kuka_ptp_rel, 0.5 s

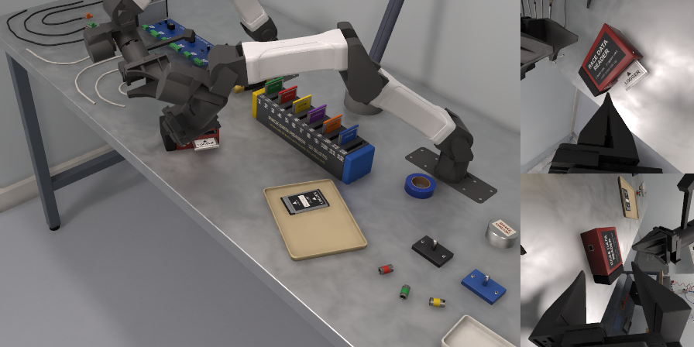R joints -12 31 97 61 30 1, 404 -222 81, 11 86 -49, 24 46 86, 75. L joints 33 56 41 60 59 44, 451 -90 84, 0 -62 -79, -8 78 -62, 0. Camera 1086 799 839, -53 -57 -63, -75 66 4

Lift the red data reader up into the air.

R: PTP_REL {A1 0.67, A2 -0.36, A3 1.58, A4 -2.18, A5 -0.02, A6 1.14}
L: PTP_REL {A1 1.35, A2 -1.67, A3 6.07, A4 -6.00, A5 -0.51, A6 0.20}
